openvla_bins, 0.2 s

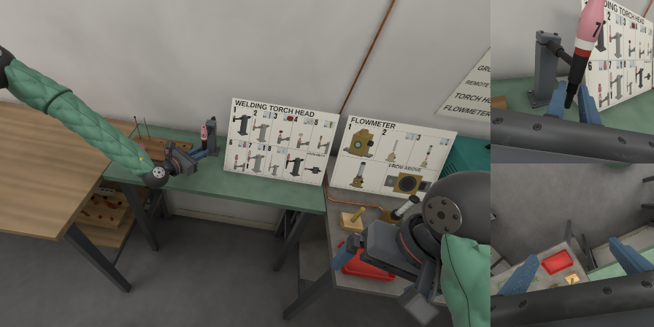R 215 192 387, -10 68 73, -92 -34 19, 110. L -165 -50 901, 64 -43 63, 75 54 -39, 20. Base. Camera 1604, 10 -67 -73

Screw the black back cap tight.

128 128 128 128 128 128 255 127 125 130 129 131 129 46 128 128 128
